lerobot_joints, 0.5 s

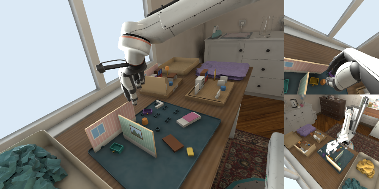R joints -24 15 94 -58 65 56, 674 149 176, 1 -5 -100, 85 -53 3, 18, tips 21 47 177, 33 86 178, 9 87 178, -14 57 94, -30 56 84. Torso joints 357. Base. Camera 267 529 486, 60 -65 -47, -78 -61 -14
{"j1.pos": -23.6, "j2.pos": 14.9, "j3.pos": 93.5, "j4.pos": -58.1, "j5.pos": 65.5, "j6.pos": 55.5, "grip.pos": 13, "thumb_x.pos": 21.3, "thumb_y.pos": 47.0, "thumb_z.pos": 176.9, "index_x.pos": 33.5, "index_y.pos": 86.2, "index_z.pos": 178.0, "middle_x.pos": 9.3, "middle_y.pos": 86.6, "middle_z.pos": 178.2, "ring_x.pos": -13.8, "ring_y.pos": 57.5, "ring_z.pos": 93.8, "little_x.pos": -29.9, "little_y.pos": 55.5, "little_z.pos": 84.5, "t1.pos": 356.9, "forward.pos": 0.0, "left.pos": 0.0, "turn_left.pos": 0.0}

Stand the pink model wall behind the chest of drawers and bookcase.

{"j1.pos": -24.5, "j2.pos": 22.5, "j3.pos": 83.3, "j4.pos": -42.7, "j5.pos": 50.3, "j6.pos": 34.3, "grip.pos": 13, "thumb_x.pos": 20.9, "thumb_y.pos": 47.1, "thumb_z.pos": 177.0, "index_x.pos": 33.4, "index_y.pos": 86.3, "index_z.pos": 177.9, "middle_x.pos": 9.3, "middle_y.pos": 86.6, "middle_z.pos": 178.2, "ring_x.pos": -13.8, "ring_y.pos": 57.6, "ring_z.pos": 93.8, "little_x.pos": -29.8, "little_y.pos": 55.9, "little_z.pos": 84.0, "t1.pos": 356.9, "forward.pos": 0.0, "left.pos": -0.1, "turn_left.pos": 0.0}
